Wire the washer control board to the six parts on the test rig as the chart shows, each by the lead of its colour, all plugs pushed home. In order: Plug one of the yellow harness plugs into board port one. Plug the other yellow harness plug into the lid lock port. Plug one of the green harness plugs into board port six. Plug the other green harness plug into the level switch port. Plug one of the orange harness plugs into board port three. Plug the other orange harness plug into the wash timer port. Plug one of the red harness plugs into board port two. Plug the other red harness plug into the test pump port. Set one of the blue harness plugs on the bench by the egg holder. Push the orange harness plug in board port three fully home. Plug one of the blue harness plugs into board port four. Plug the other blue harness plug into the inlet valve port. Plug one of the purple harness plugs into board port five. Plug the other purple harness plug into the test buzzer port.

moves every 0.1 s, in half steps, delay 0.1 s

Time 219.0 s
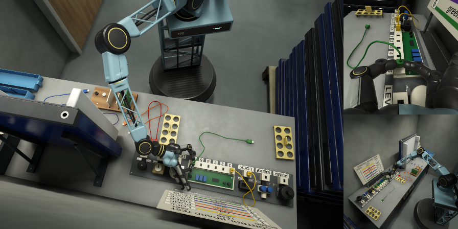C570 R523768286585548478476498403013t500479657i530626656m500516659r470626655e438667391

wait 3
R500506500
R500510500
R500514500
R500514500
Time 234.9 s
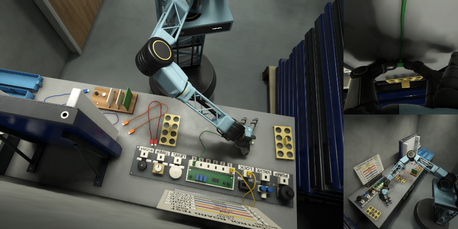C570 R600784318552586501517488598013t500480658i530623658m500516659r470623658e482664368

hold
hold
R500496500
R500488500
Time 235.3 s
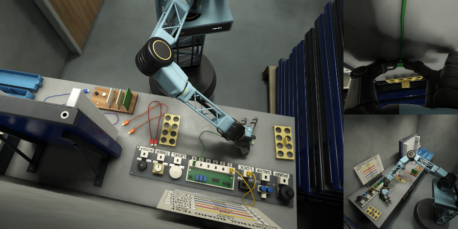C570 R600784318552586501517488598013t500480658i530620661m500516659r470626655e482664368

R494476499504506500500
R486468497508512501500
R473462493516520504500
R459462490522526504500
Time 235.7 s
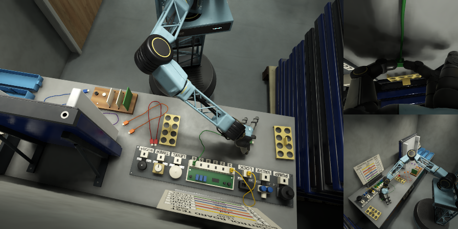C570 R599781318551586501521486597013t500480658i530620662m500516660r470626655e481661369

R445468487530536505500
R435476484534544503500
R431482483538550504500
R429486485540552504500
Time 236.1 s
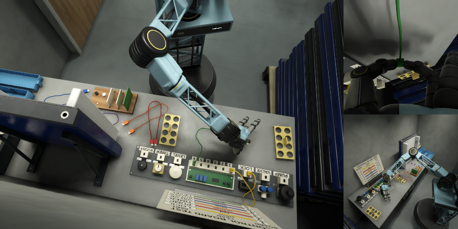C570 R589774315550586505544470585013t500480658i530620662m500516660r470626655e477655372

R429486483540552504500
R429486483538552502500
R429486483538552502500
R431486483538550502500
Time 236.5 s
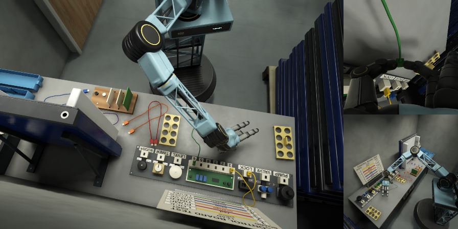C570 R575771312551585509570452552013t500480658i530620662m500516660r470626655e471652376

R432486481540550500500
R432486481540552498500
R432488481538552498500
R432488481538552498500
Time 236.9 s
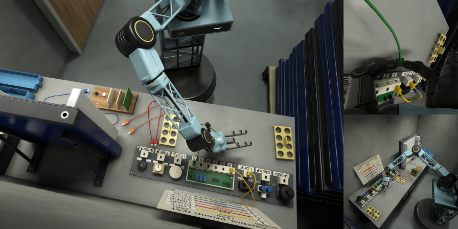C570 R561768309556582513582443509013t500480658i530620662m500516660r470626655e465650379

R434486481539552496500
R430486479539552494500
R432486479537552492500
R432488479537552492500
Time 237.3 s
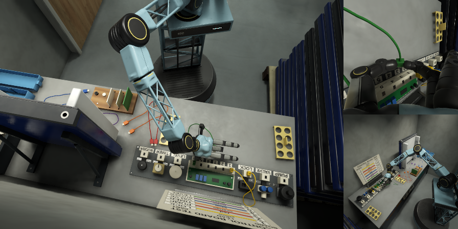C570 R548765305563577512575444464013t500480658i530620662m500516660r470626655e459650382

R432488479539550492500
R430486477539550490500
R430486475537550488500
R426486475538552486500
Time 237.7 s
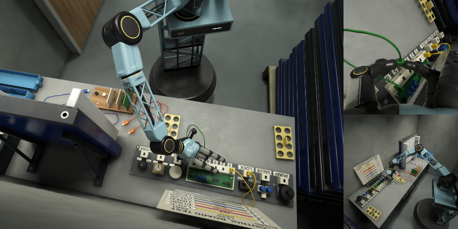C570 R534762301571570507552455427013t500480658i530620662m500516660r470626655e452651386

R428486475538550484500
R426488473536550481500
R426488475536548481500
R426492475534548481500
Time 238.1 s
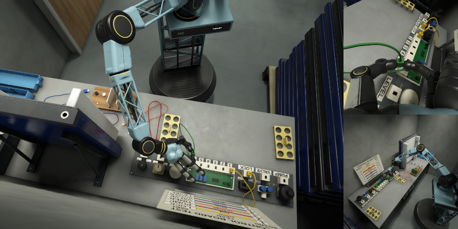C570 R522759296578563499522471407013t500480658i530620662m500516660r470626655e444653390

R436500478530542481500
R447512483524534484500
R461520486517524488500
R475522489511516493500
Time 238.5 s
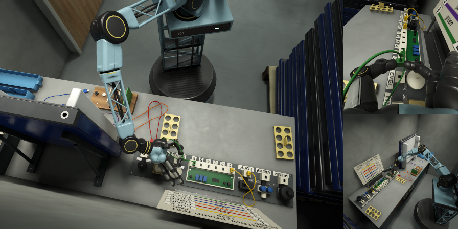C570 R507759291584553486487495401013t500480658i530620662m500516660r470626655e437657394

R488522495504508496500
R496518500
hold
hold
